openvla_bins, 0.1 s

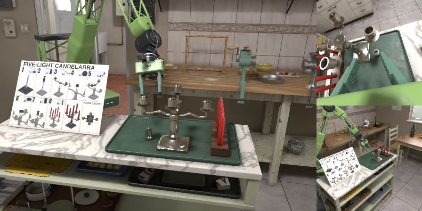R -28 -47 1101, 6 92 -38, -99 12 12, 60. Base. Camera 511, 1 -94 -34

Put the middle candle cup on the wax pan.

125 134 131 118 121 131 146 128 128 128
